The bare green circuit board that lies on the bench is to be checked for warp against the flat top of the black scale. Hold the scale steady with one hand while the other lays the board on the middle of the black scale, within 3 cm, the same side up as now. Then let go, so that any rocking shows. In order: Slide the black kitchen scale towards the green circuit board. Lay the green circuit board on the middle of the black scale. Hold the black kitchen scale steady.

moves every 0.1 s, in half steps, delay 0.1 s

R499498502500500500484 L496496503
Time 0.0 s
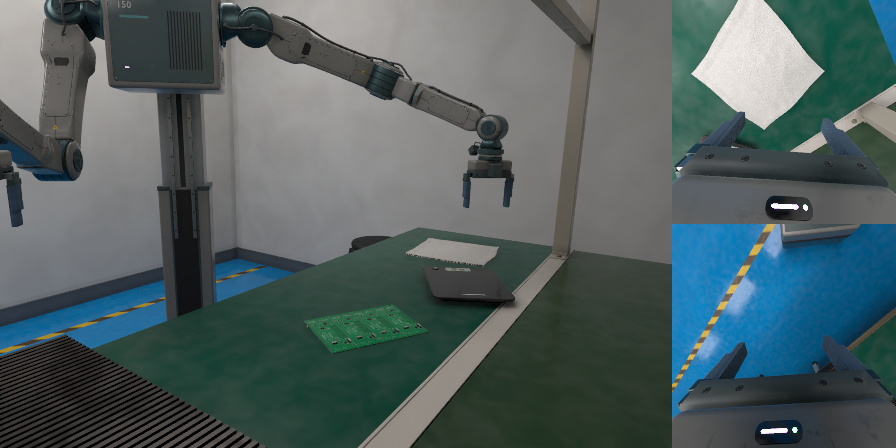C512 R343544444500600500599500516110e329521528 L606553567500600500599500516110e535463612

R513506501503502495500 L496496495501506498500
R535518499505508487466 L495496484502514496495
R563530498510514478500 L495498468505526496500
R586540497514520471461 L496498454506534494492
R603542500518522467500 L495498443508540493500
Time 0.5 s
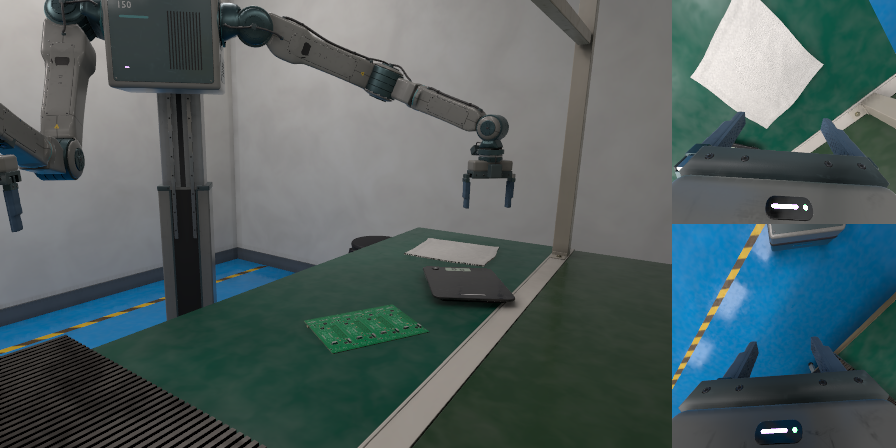C512 R351548444510599504599490509055e331520527 L606553563502600502600498504102e534466610

R608542503522524464477 L495498438509544491497
R610536508524526465500 L494498437510546490500
R608532511526528466483 L495498438510548490497
R606526515527528467500 L495498438509548491500
R602520517529528468484 L494498437508548490497
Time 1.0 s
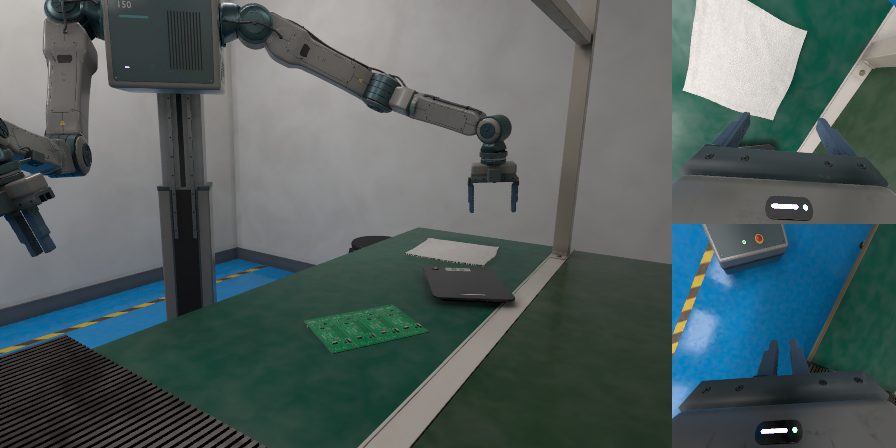C512 R372556445533593516594469490016e336518525 L606554551509599507596493475096e532473603

R600516518530528471500 L495498435508546490500
R597512519532528472500 L495498435509546491497
R596508521532528474500 L496496436509546491500
R593504522534526475500 L496498436509548491500
R590500522536526476500 L495498435509548489500
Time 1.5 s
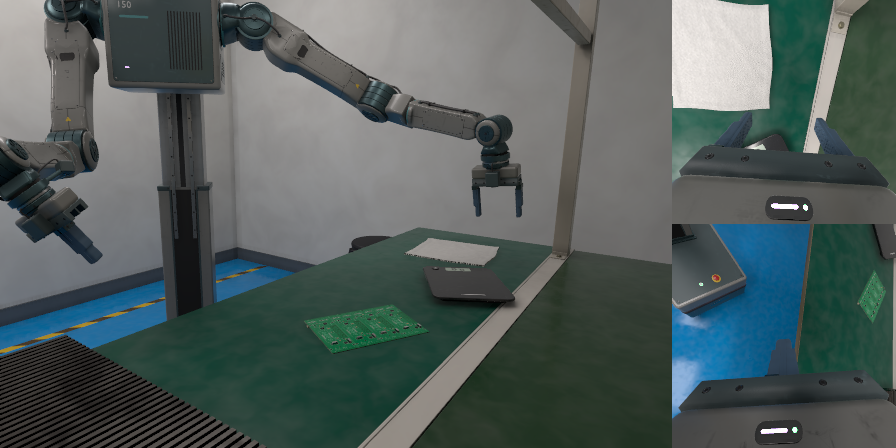C512 R393560448554580526582456463000e342515522 L605554537517598509582491443090e529480593

R588498523537526479500 L495498435509548489500
R583496523537526479500 L495498435508546490500
R579494523538526480500 L495498435509546491500
R577490522540524481500 L495498435509546491500
R574488523541524484500 L493498434509548491500
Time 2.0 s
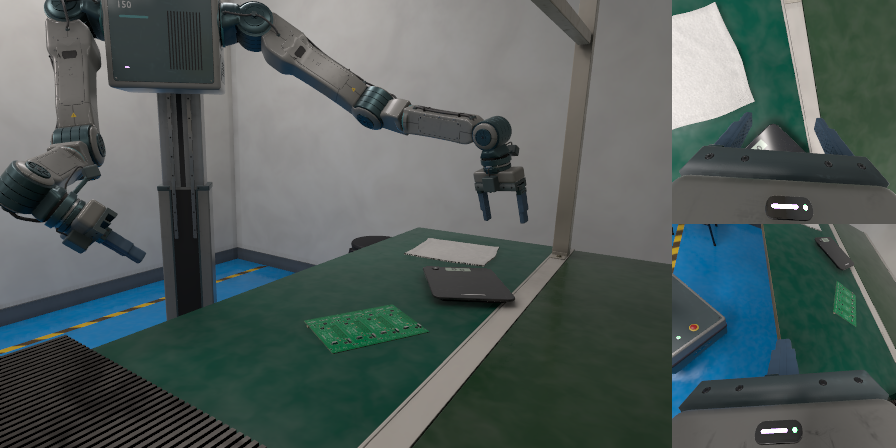C512 R412560453571562534566458437000e347512521 L605555523526596507557490419090e526485583

R573488522540522485500 L495496435510548490500
R570486522542522486500 L495498435509546489500
R568484522542522486500 L495496435508546490500
R564484521543522487500 L495496434508546490500
R560484519543520487500 L493496434509546491500
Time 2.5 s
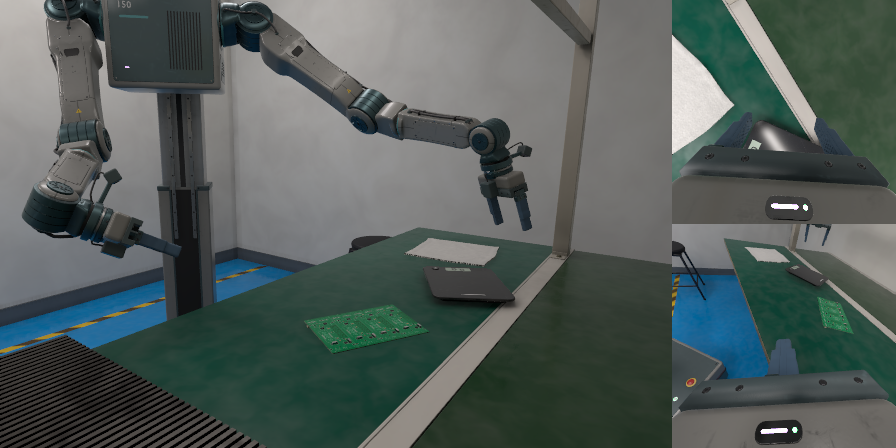C512 R428557457583541537549477416000e353509519 L604555508535594503523494403090e521488570

R558484518543520489500 L493498434509546491500
R550484516539518492500 L493498442509542491500
R542486514533514493500 L496496450507536492500
R528488511523510495500 L496496466503526495500
L495496484502514496500
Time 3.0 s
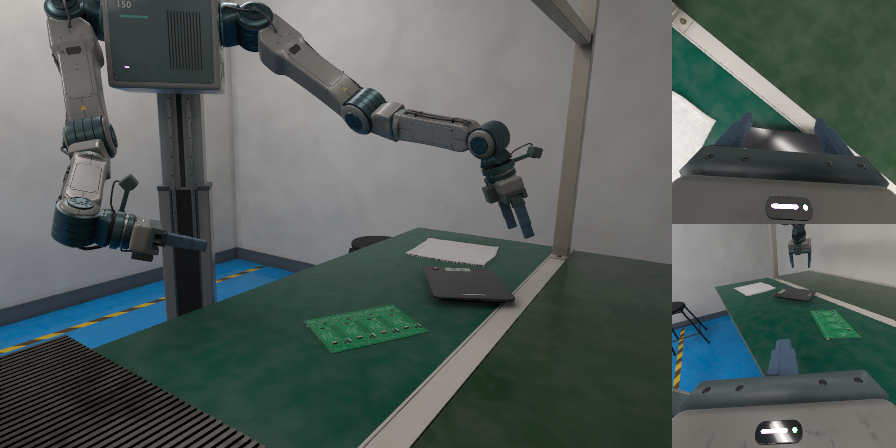C512 R439555460589527536538497408000e356507518 L603556497540592498496499400090e518488562

R504494505505502498500
hold
L496494503
hold
hold
hold
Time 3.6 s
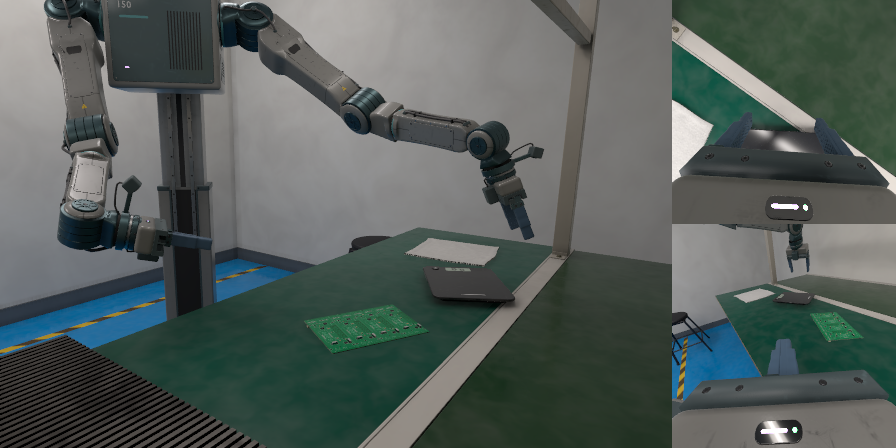C512 R440555460590524536537500407000e357507518 L603556495541591497492500400090e517488560

R495494504 L496494503
L495492504
R494494506 L494490506
hold
hold
hold
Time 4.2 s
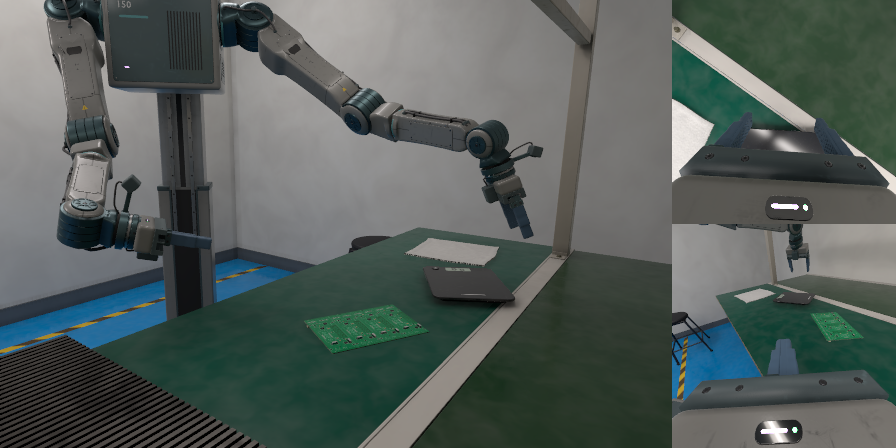C512 R440555460590524536537500407000e357507519 L603555495541591497492500400090e517488561

L497496501
hold
R497500501 L497500501
R497512501e501512494 L496512503e499514490
R497530501e501530494 L496530503e499532493
R498550504e501546494 L496550503e499548490
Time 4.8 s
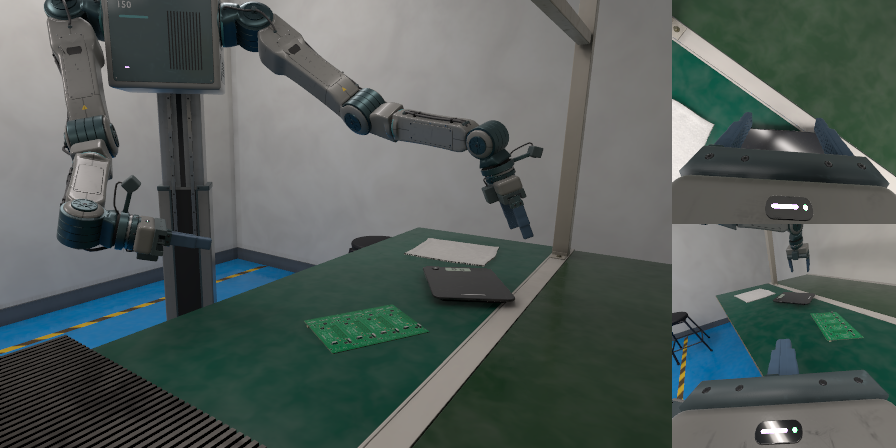C512 R440555460590524536537500407000e357508518 L603556495541591497492500400090e517488561

R499562502e501544487 L499562502e496552486
R499560502e500546488 L499560502e498552487
R497558501e501548489 L496556503e497552489
R496552503e500552496 L496548503e499552493
R496542503e501556503 L495538504e501552498
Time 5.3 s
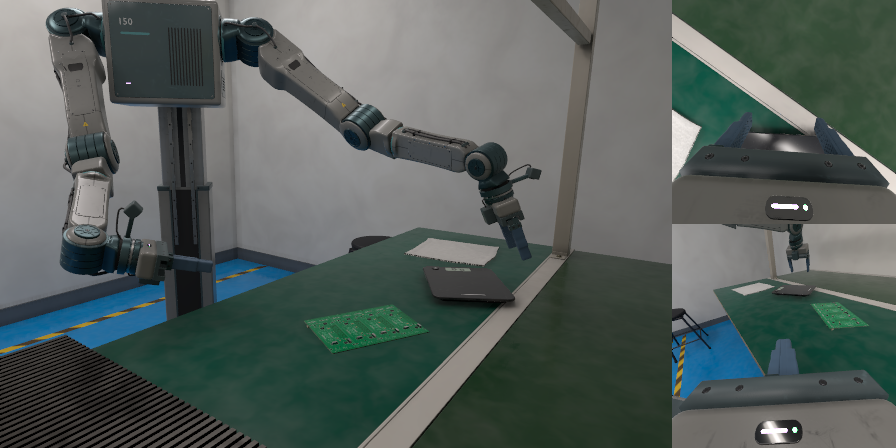C512 R440567460590524536537500407000e357518517 L603568495541591497492500400090e517499560

R498524504e503542504 L496522503e501536498
hold
hold
hold
hold
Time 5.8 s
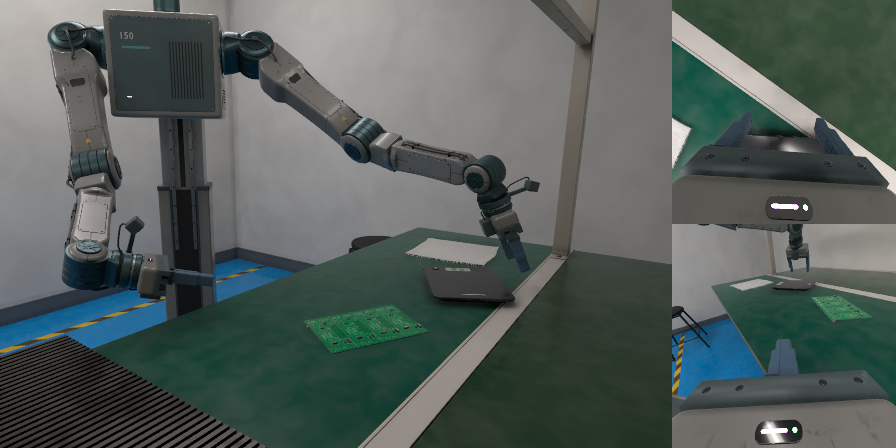C512 R440573460590524536537500407000e357526519 L603574495541591497492500400090e517507561

hold
L493522501
L489546499
L486562497
L486556497
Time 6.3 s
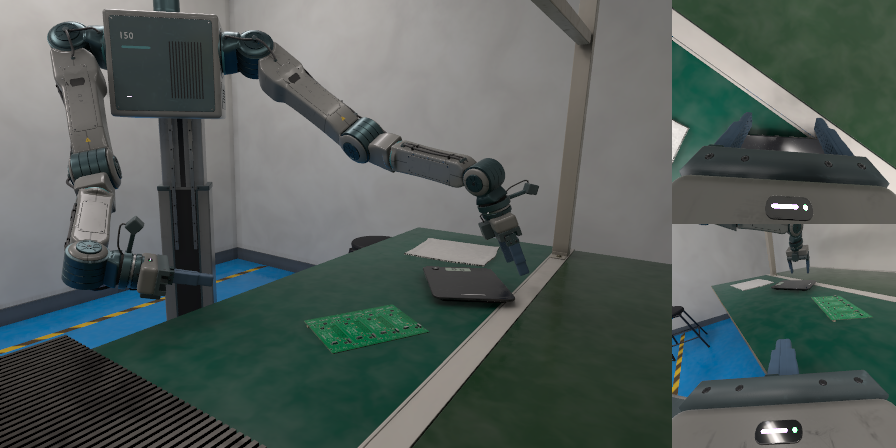C512 R440573460590524536537500407000e357526518 L602577495541591497492500400090e516507559

L482540499
L478526502
L473512503
L467504502499502502500
L457498499500506504500
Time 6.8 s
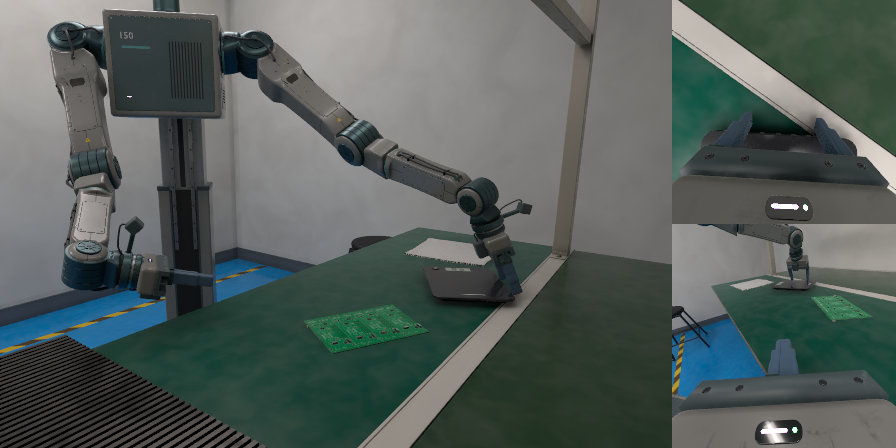C512 R440573460590524536537500407000e357526518 L599586494541591497492500400090e513509556

L446498498501508507500
L431500496501512510500
L416500495502514513500
L398502494502518517500
L384504495503520520500
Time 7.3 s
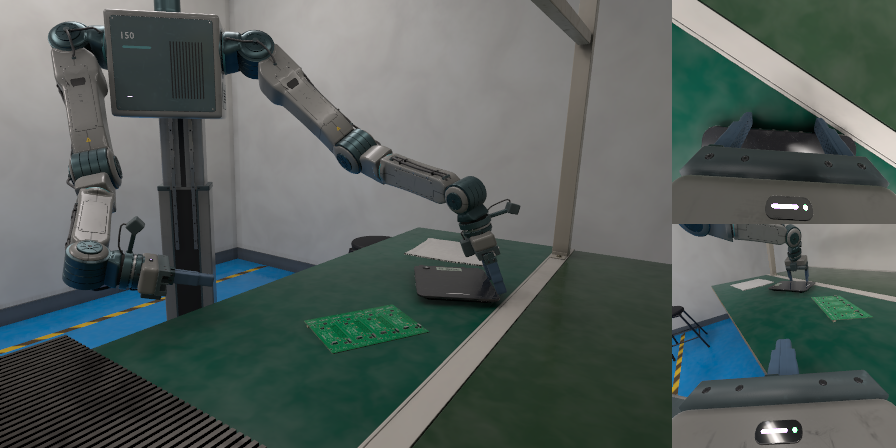C512 R440573460590524536537500407000e357526518 L590586494537593495486500401090e512515565

L377504499505522521500
L373504503505524521500
L368504507506524522500
L366502511508524523500
L368502516508524523500
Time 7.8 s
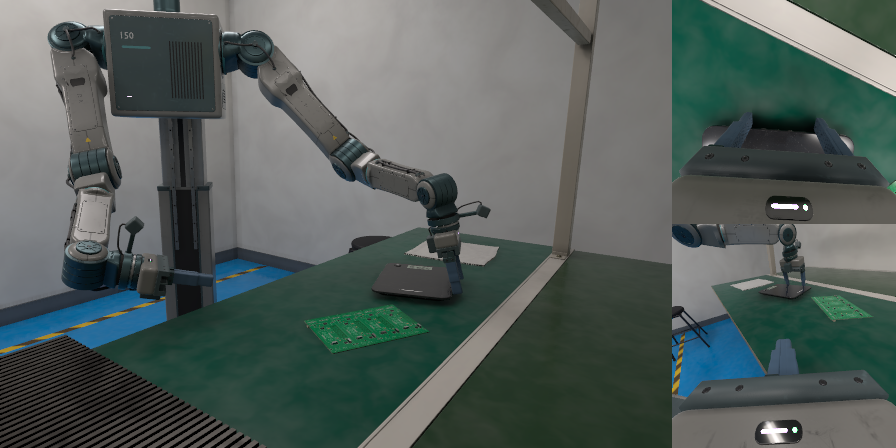C512 R440573460590524536537500407000e357526518 L567586493525597492470500405090e509522576

L369502519508524523500
L370502524508524523500
R496496503 L375502527509522521500
L385502530510520519500
L397502530509520516500
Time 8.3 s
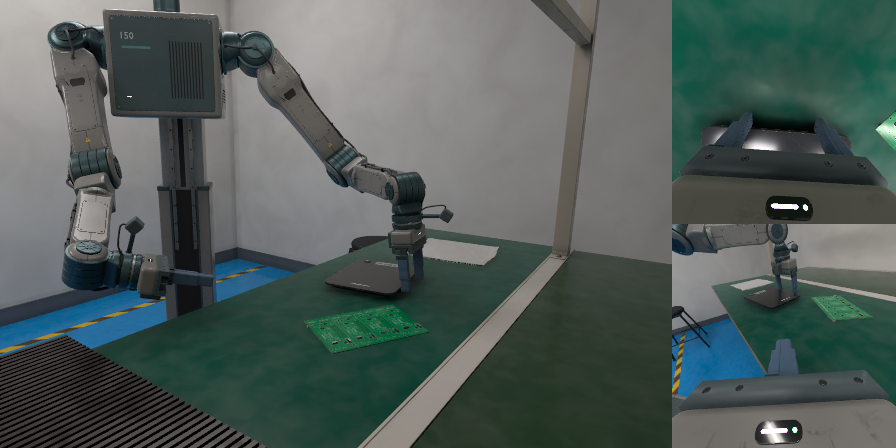C512 R440573460590524536537500407000e357526518 L542587496511599495455500411090e505527585

L415498526508516514500
L433496522505512512500
L458484514504508509500
L481470506
L495458504501492503500
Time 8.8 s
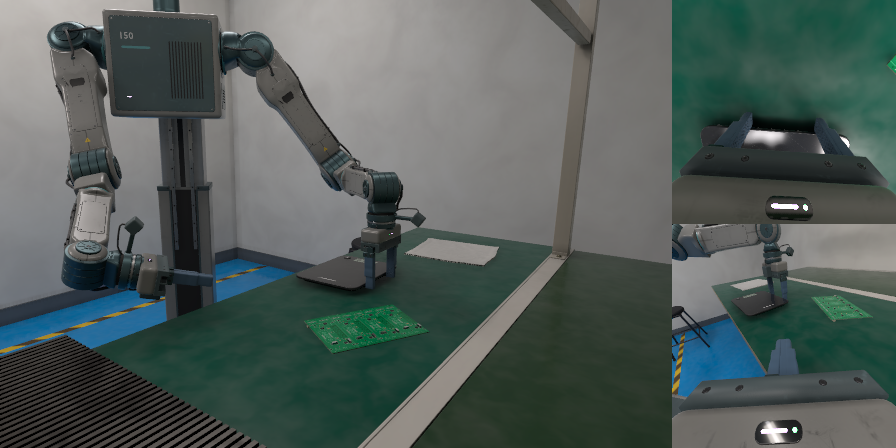C512 R440573460590524536537500407000e357526518 L526587501501600499445500417090e502530590

L502456508500480500500
L502468522500468500500
L501482532500458500500
L497492542500454500500
L497496546500452500500
